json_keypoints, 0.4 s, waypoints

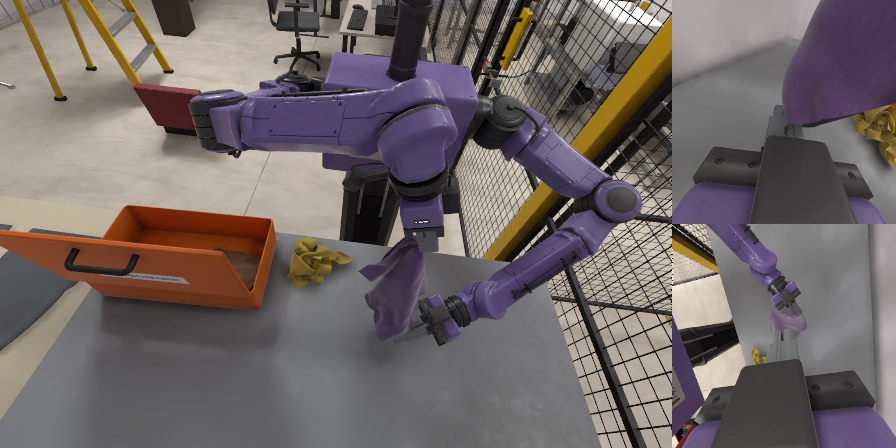R 472 58 1276, 0 35 -94, 100 -1 -1, 2. L 517 70 982, 43 -86 -28, -89 -45 0, 6. Base. Camera 764 -62 1657, -62 -5 -78, -14 99 4
{"right": {"points": [471.8, 15.9, 1388.0, 460.6, 57.8, 1275.6, 482.5, 57.6, 1275.5]}, "left": {"points": [465.2, 173.2, 1015.9, 505.5, 64.6, 982.2, 528.9, 76.4, 982.1]}, "base": [0.0, 0.0, 0.000]}

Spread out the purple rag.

{"right": {"points": [471.5, 15.7, 1388.2, 460.1, 57.6, 1275.8, 482.4, 57.4, 1275.7]}, "left": {"points": [465.0, 173.1, 1015.9, 506.4, 65.0, 982.1, 527.6, 75.7, 982.1]}}
